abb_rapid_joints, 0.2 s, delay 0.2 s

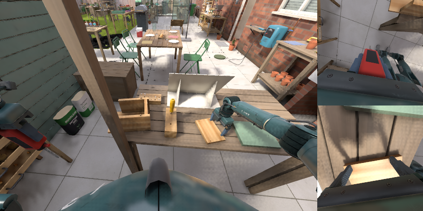R joints 56 38 -71 50 -108 71 -93, 544 -373 30, 0 0 -100, -97 -23 0, 110. L joints 110 96 -97 128 -83 101 -147, 293 399 321, 0 -2 -100, 1 -100 2, 42. Torso joints 481. Base. Head 0 44. Camera 108 2 633, 72 0 -69, 0 -100 0
T_ROB_R: MoveAbsJ [56.2,38.1,-71.1,49.5,-108.0,71.1,-93.3], vmax, fine, tool0;
T_ROB_R: g_MoveTo 109.7;
T_ROB_L: MoveAbsJ [109.9,96.4,-97.4,127.8,-83.3,101.0,-147.4], vmax, fine, tool0;
T_ROB_L: g_MoveTo 41.8;
Set_torso [481.2];
Set_base [0.0,0.0,0.0];
Set_head [0.0,44.0];

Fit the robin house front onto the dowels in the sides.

T_ROB_R: MoveAbsJ [55.4,36.2,-72.8,47.2,-107.3,68.6,-111.2], vmax, fine, tool0;
T_ROB_R: g_MoveTo 110.0;
T_ROB_L: MoveAbsJ [110.0,95.4,-97.3,127.4,-83.0,101.2,-146.8], vmax, fine, tool0;
T_ROB_L: g_MoveTo 31.8;
Set_torso [480.2];
Set_base [0.0,0.2,0.0];
